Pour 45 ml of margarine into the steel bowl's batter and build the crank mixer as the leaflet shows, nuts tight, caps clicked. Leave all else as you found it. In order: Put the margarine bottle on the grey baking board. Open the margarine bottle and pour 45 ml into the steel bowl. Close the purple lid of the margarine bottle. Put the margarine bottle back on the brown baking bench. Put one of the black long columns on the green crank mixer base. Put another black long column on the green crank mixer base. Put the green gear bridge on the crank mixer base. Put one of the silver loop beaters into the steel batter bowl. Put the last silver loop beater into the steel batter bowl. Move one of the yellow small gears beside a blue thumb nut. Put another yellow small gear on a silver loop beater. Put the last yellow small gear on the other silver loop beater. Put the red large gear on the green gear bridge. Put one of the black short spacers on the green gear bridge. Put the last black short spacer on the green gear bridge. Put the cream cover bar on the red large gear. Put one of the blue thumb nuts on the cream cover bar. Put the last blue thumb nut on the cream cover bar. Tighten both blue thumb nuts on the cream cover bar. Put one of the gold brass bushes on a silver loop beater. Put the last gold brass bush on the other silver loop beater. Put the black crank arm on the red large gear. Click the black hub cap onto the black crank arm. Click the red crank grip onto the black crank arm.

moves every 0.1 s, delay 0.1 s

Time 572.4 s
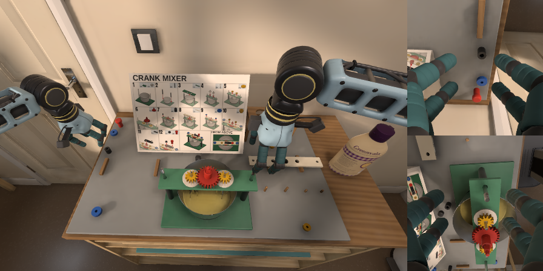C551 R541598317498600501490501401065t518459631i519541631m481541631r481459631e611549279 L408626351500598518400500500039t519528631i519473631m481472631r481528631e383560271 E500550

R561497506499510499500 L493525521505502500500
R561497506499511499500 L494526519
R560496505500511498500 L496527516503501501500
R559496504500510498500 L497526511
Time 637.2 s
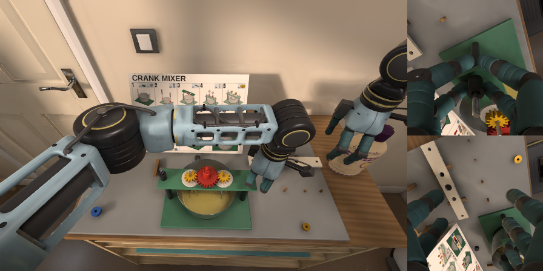C551 R582595322500600500466500406065t518459631i519541631m481541631r481459631e623551258 L536618310496600502453500412000t519507628i519495627m481486631r481516631e462562299 E500550

Lt500502501i500498501m500509497r500491497
Lt500505503i500493503m500504499r500496499
Lt500505502
Lt500501500i500499500m500508497r500492497
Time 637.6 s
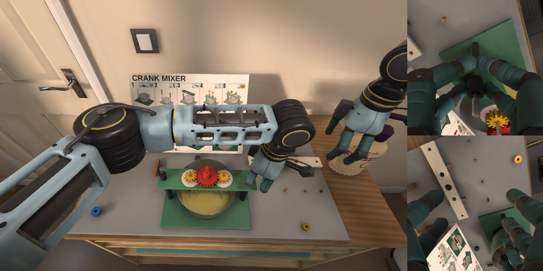C551 R582595322500600500466500406065t518459631i519541631m481541631r481459631e623551258 L536618310496600502453500412004t519511630i519491629m481486631r481516631e462562299 E500550

Lt500494497i500509496m500516493r500484494
Lt500491496i500513494m500520491r500480492
Lm500519491
Lt500497499i500505498m500516493r500484493
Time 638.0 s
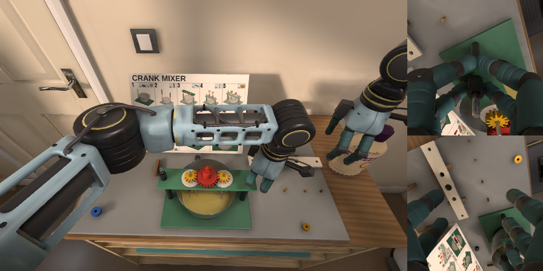C551 R582595322500600500466500406065t518459631i519541631m481541631r481459631e623551258 L536618310496600502453500412000t519507628i519495627m481486631r481516631e462562299 E500550

Lt500504502i500495502m500506498r500494498
Lt500505502i500493502m500504498r500496498
Lr500496499
Lt500499499i500501499m500510496r500490496
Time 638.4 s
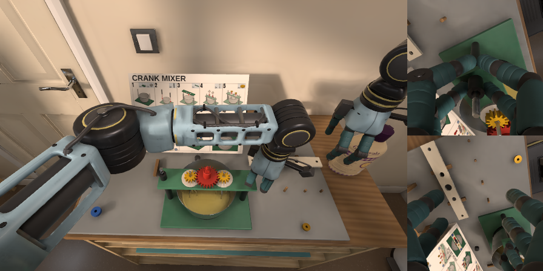C551 R582595322500600500466500406065t518459631i519541631m481541631r481459631e623551258 L536618310496600502453500412004t519511630i519491629m481486631r481517631e462562299 E500550

Lt500492497i500511496m500517493r500483493
Lt500491496i500513494m500519491r500480491
Lr500481492
Lt500498499i500504498m500515494r500485494
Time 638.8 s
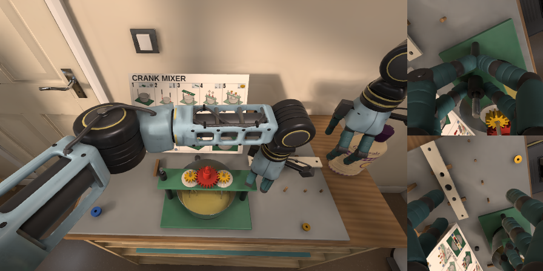C551 R582595322500600500466500406065t518459631i519541631m481541631r481459631e623551258 L536618310496600502453500412000t519507628i519495627m481487630r481516631e462562299 E500550

Lt500505502i500494503m500505499r500495499
Lt500506502i500493503m500504499r500496499
Lt500504502
Lt500497499i500503498m500511496r500488496
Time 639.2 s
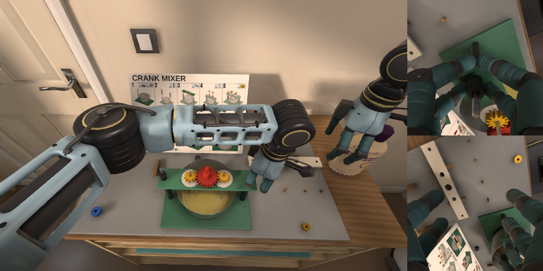C551 R582595322500600500466500406065t518459631i519541631m481541631r481459631e623551258 L536618310496600502453500412005t519512629i519491629m481486631r481517631e462562299 E500550

Lt500491496i500512494m500518492r500481492
Lt500491496i500513494m500519491r500480492
hold
Lt500501501i500499501m500510496r500490496
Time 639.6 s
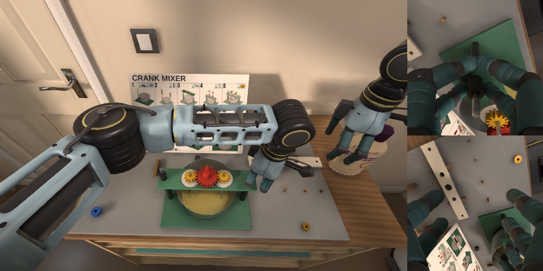C551 R582595322500600500466500406065t518459631i519541631m481541631r481459631e623551258 L536618310496600502453500412000t519507628i519495627m481486631r481516631e462562299 E500550

Lt500505502i500493503m500504499r500496499
hold
Lt500501500i500498500m500508497r500492497
Lt500494498i500508497m500515494r500485494
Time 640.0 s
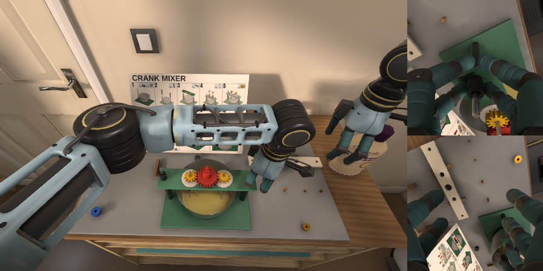C551 R582595322500600500466500406065t518459631i519541631m481541631r481459631e623551258 L536618310496600502453500412005t519511629i519490629m481486631r481516631e462562299 E500550

Lt500491496i500513494m500520491r500480491
Lm500519491
Lt500498499i500504498m500515494r500485494
Lt500505502i500494502m500505498r500495498
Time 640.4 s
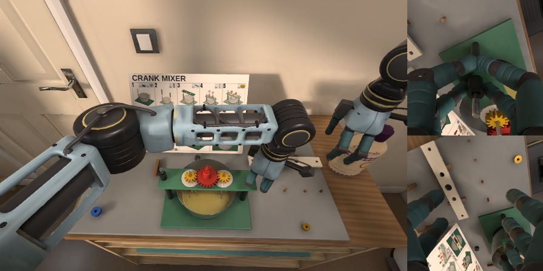C551 R582595322500600500466500406065t518459631i519541631m481541631r481459631e623551258 L536618310496600502453500412000t519507628i519495627m481487631r481516631e462562299 E500550

Lt500506502i500493502m500504498r500496498
Lt500504502i500494502r500496499
Lt500497499i500503499m500511496r500488496
Lt500491496i500512494m500518492r500481492
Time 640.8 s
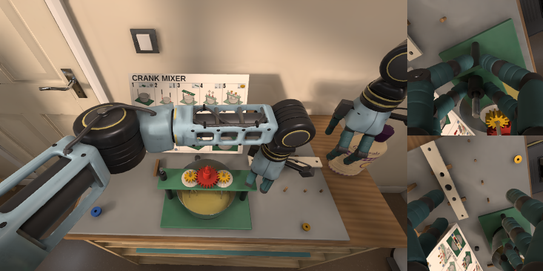C551 R582595322500600500466500406065t518459631i519541631m481541631r481459631e623551258 L536618310496600502453500412005t519511630i519490629m481486631r481516631e462562299 E500550

Lt500491496i500513494m500519492r500480492
Lr500481492
Lt500501501i500499501m500510497r500490497
Lt500505502i500493503m500504499r500496499
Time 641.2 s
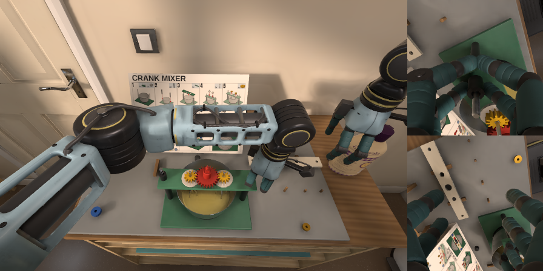C551 R582595322500600500466500406065t518459631i519541631m481541631r481459631e623551258 L536618310496600502453500412000t519507628i519495627m481486631r481516631e462562299 E500550

Lt500505502
Lt500502500i500498500m500508497r500492497
Lt500494498i500508497m500515494r500485494
Lt500491496i500514494m500520491r500480491
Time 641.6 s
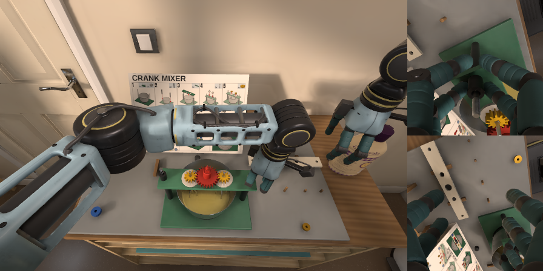C551 R582595322500600500466500406065t518459631i519541631m481541631r481459631e623551258 L536618310496600502453500412005t519511629i519490629m481486631r481516631e462562299 E500550

Li500511495m500519491
Lt500497499i500504498m500515493r500485494
Lt500505502i500494502m500505498r500495498
Li500493503m500504499r500496499
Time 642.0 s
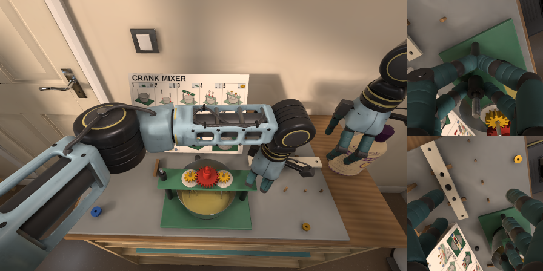C551 R582595322500600500466500406065t518459631i519541631m481541631r481459631e623551258 L536618310496600502453500412000t519507628i519495627m481486631r481516631e462562299 E500550

Li500494502
Lt500498499i500503499m500511496r500488496
Lt500491496i500512494m500518491r500481492
Lt500491496i500513494m500519491r500480492
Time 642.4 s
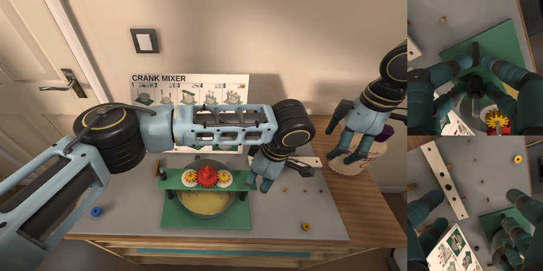C551 R582595322500600500466500406065t518459631i519541631m481541631r481459631e623551258 L536618310496600502453500412002t519510629i519491629m481486631r481516631e462562299 E500550

hold
Lt500501501i500500501m500510496r500490496
Lt500505503i500493503m500504499r500496499
Lt500505502
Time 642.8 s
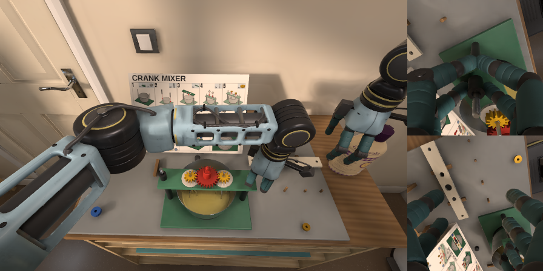C551 R582595322500600500466500406065t518459631i519541631m481541631r481459631e623551258 L536618310496600502453500412000t519508628i519494628m481486631r481516631e462562299 E500550

Lt500502500i500498500m500507497r500492497
Lt500494497i500508496m500515494r500485494
Lt500491496i500514493m500519491r500480491
Li500511495
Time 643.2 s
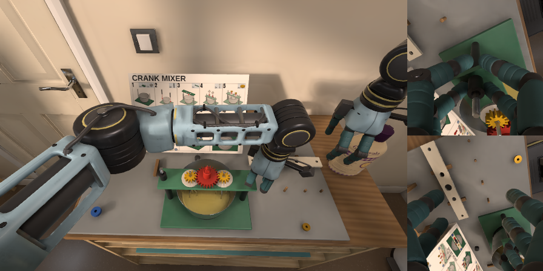C551 R582595322500600500466500406065t518459631i519541631m481541631r481459631e623551258 L536618310496600502453500412000t519508628i519494627m481486631r481516631e462562299 E500550

Lt500497499i500505498m500516493r500484493
Lt500504502i500495502m500506498r500494498
Lt500505502i500493503m500504499r500496499
hold
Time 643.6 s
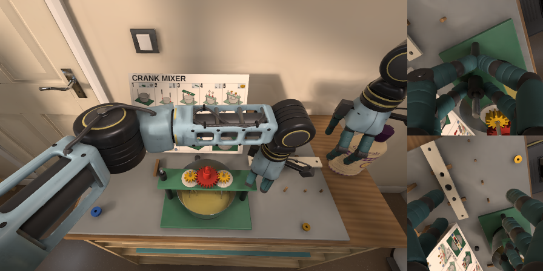C551 R582595322500600500466500406065t518459631i519541631m481541631r481459631e623551258 L536618310496600502453500412000t519509629i519493628m481486631r481516631e462562299 E500550

Lt500498499i500502499m500510496r500489496
Lt500492497i500511495m500518493r500482493
Lt500491496i500513494m500519491r500480492
Lm500519491
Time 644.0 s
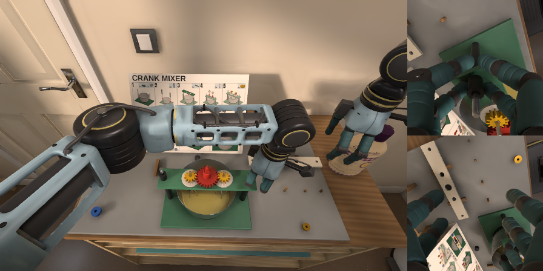C551 R582595322500600500466500406065t518459631i519541631m481541631r481459631e623551258 L536618310496600502453500412000t519507628i519495627m481487631r481516631e462562299 E500550

Lt500501500i500501500m500511496r500489496
Lt500506502i500493503m500504499r500496499
Lt500505502
Lt500503501i500495501m500505498r500495498
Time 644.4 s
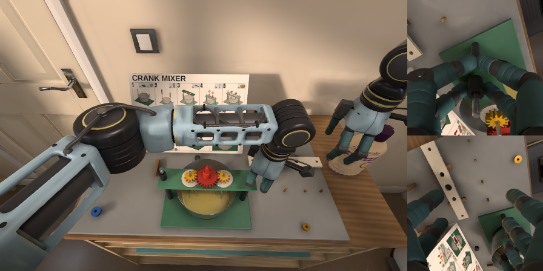C551 R582595322500600500466500406065t518459631i519541631m481541631r481459631e623551258 L536618310496600502453500412004t519511629i519491629m481486631r481517631e462562299 E500550

Lt500495498i500506497m500513494r500487495
Rt500502500i500497500m500498500r500502500 Lt500491496i500513494m500518491r500481492
R499502500t500503500i500494500m500495500r500505500 Lt500495498i500508497m500514494r500485494
R498506502500499500500t500501500i500499500m500499500r500501500 Lt500507502i500494502m500502498r500496498
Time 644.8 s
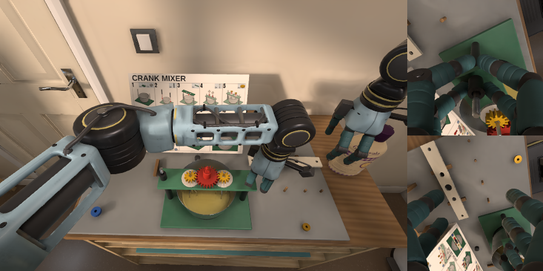C551 R582595322500600500466500406061t518461631i519538631m481539631r481460631e623551258 L536618310496600502453500412000t519507628i519495627m481487630r481516631e462562299 E500550

R498511504500498500500t500505500i500493500m500492500r500507500 Lt500515503i500483504m500491500r500506500
R497513506500497500500t500501500i500501500m500499500r500501500 L499499499t500516503i500481504m500489501r500508501
R497516507500497500500m500501500e497500507 L499489499m500489500r500509500
R496518509501497500500t500498500r500498500 L498475499m500494500r500505500
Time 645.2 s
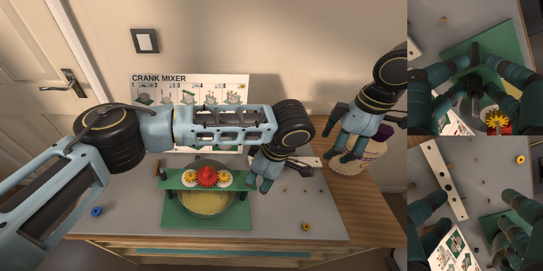C551 R582599324500600500468500405056t518463631i519536631m481536631r481464631e622551260 L536618310496600502453500412026t519522631i519480631m481479631r481521631e462561300 E500550

R496520509501497500500m500502500 L491463499500501500500t500501500i500497500m500498500
R496520509501496500500 L481458500
R496520510500496500500 L466464502499503500500
R496521510500496500500 L452475504499504500500
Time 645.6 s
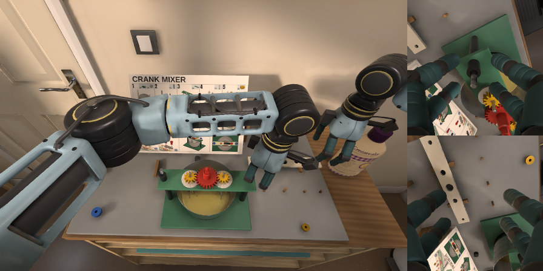C551 R581608328500600500473500404060t518462631i519538631m481538631r481462631e621554263 L530605311496600502452500412033t519524631i519476631m481475631r481525631e456557302 E500550

R495522510500496500500 L443486505499505500500
R495522510501496500500 L439491505500505500500
R496521510501496500500 L438494505500505500500
R497521509501496499500 L438495505499506501500e441500495
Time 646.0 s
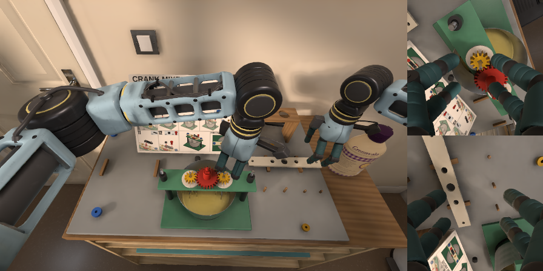C551 R580616331499600499477499403060t518462631i519538631m481538631r481462631e619556266 L513601312498600502447501415033t519524631i519475631m481475631r481525631e436557303 E500550

R497521510501496499500e493505512 L438497505499506501500e442499491
R496521510500496500500e493504513 L438497505499506501500e444499486
R496521511501496500500e492504513 L437497505499506500500e445500482
R496521510501496500500 L437497505499506500500
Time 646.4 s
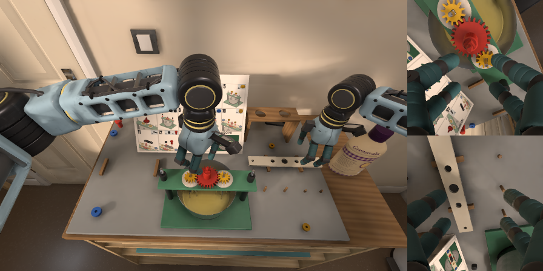C551 R579623336500600499482499402060t518462631i519538631m481538631r481462631e617557271 L491599315498600502441501419033t519524631i519475631m481475631r481525631e415556299 E500550

R496521510501496500500 L437497504499506500500
R497521509500496500500 L438497504499506501500
R497521510500496500500 L438497505499506501500
R496521510501496500500 L438497505499506501500
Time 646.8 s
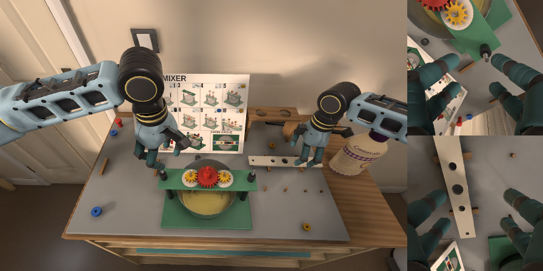C551 R578632340500600499488499401060t518462631i519538631m481538631r481462631e614559275 L467598317499600502434500425033t519524631i519475631m481475631r481525631e398556288 E500550

R496522510501496500500 L438497505499506500500
R496521509501496500500 L438497505499506500500
R497520509501496500500 L438497505499506500500
R498518508 L438497505499506500500e474494462
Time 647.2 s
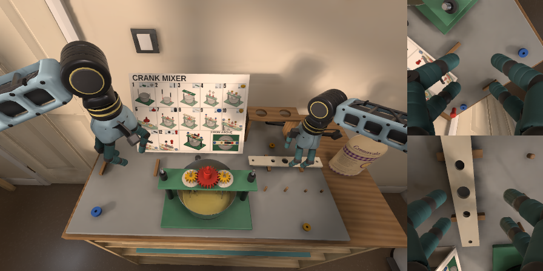C551 R577640344500600500493500400060t518462631i519538631m481538631r481462631e611563278 L445597319500600501429500430033t519524631i519475631m481475631r481525631e384556274 E500550

R498516507500497500500 L440496505499506500500
R498514506500497499500 L441496505500505501500
R499512505 L449496503500504501500
R499509504501498500500 L458497502500503501500
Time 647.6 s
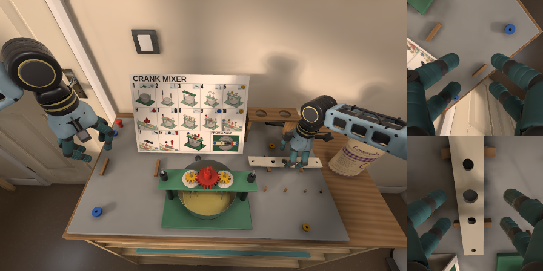C551 R577645346500600499496499400060t518462631i519538631m481538631r481462631e608566281 L427596321500600500424500434033t519524631i519475631m481475631r481525631e378554262 E500550

R500506502 L474497501
R500503501 L488498500
hold
hold
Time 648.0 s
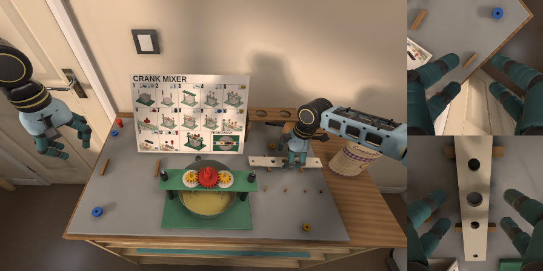C551 R577648348500600500498500400060t518462631i519538631m481538631r481462631e607566282 L418595322500600500423500436033t519524631i519475631m481475631r481525631e377554259 E500550

R500499499 L500500499
hold
hold
hold
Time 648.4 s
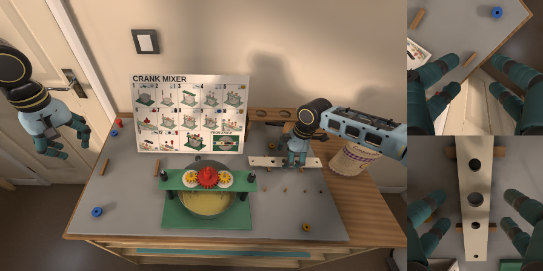C551 R576648348500600500498500400060t518462631i519538631m481538631r481462631e607566282 L418596322500600500423500436033t519524631i519475631m481475631r481525631e376554259 E500550

hold
hold
hold
hold
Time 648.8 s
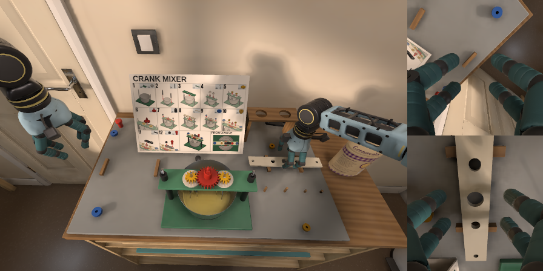C551 R576648348500600500498500400060t518462631i519538631m481538631r481462631e607566282 L418596322500600500423500436033t519524631i519475631m481475631r481525631e376554259 E500550

hold
hold
hold
hold
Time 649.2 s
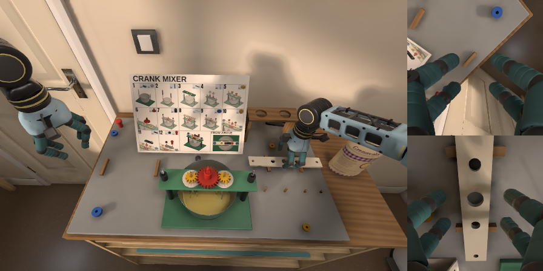C551 R576648348500600500498500400060t518462631i519538631m481538631r481462631e607566282 L418596322500600500423500436033t519524631i519475631m481475631r481525631e376554259 E500550

hold
hold
hold
R500508499
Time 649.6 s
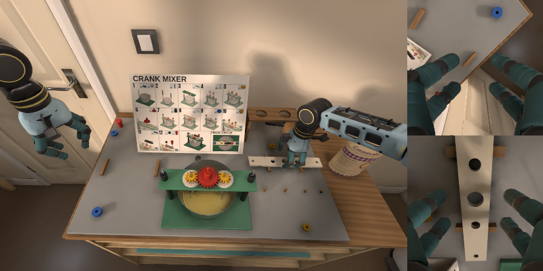C551 R576648348500600500498500400060t518462631i519538631m481538631r481462631e607566282 L418596322500600500423500436033t519524631i519475631m481475631r481525631e376554259 E500550

R500516499500499499500
R500520499
R500518499
R500512499
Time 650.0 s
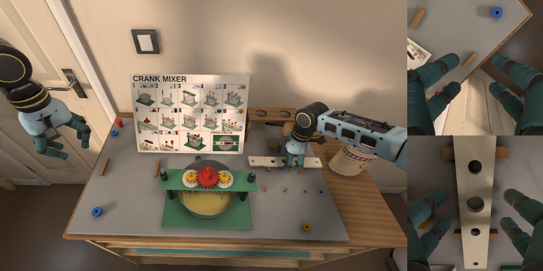C551 R576654348501600500498500400060t518462631i519538631m481538631r481462631e605569283 L418596322500600500423500436033t519524631i519475631m481475631r481525631e376554259 E500550

hold
hold
hold
hold
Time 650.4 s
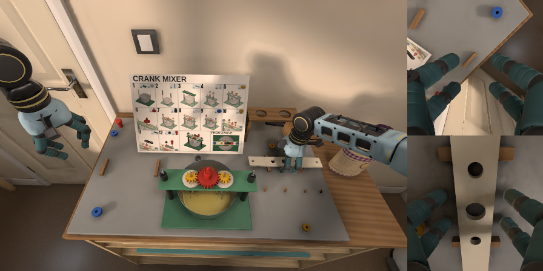C551 R576655348501600500498500400060t518462631i519538631m481538631r481462631e605570283 L418596322500600500423500436033t519524631i519475631m481475631r481525631e376554259 E500550

hold
hold
hold
hold
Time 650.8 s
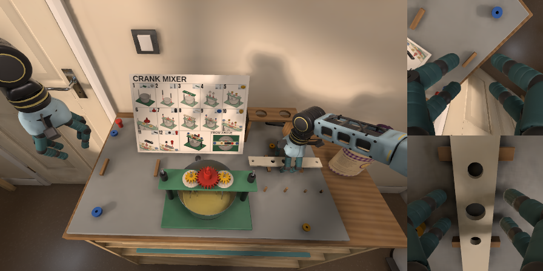C551 R576655348501600500498500400060t518462631i519538631m481538631r481462631e605570283 L418596322500600500423500436033t519524631i519475631m481475631r481525631e376554259 E500550

hold
hold
hold
hold
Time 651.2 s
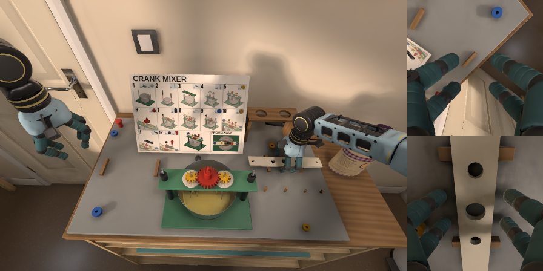C551 R576655348501600500498500400060t518462631i519538631m481538631r481462631e605570283 L418596322500600500423500436033t519524631i519475631m481475631r481525631e376554259 E500550

hold
hold
hold
hold
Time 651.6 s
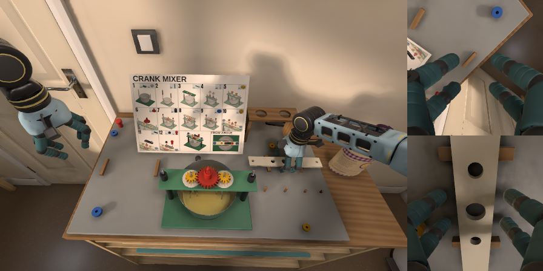C551 R576655348501600500498500400060t518462631i519538631m481538631r481462631e605570283 L418596322500600500423500436033t519524631i519475631m481475631r481525631e376554259 E500550

hold
hold
hold
hold
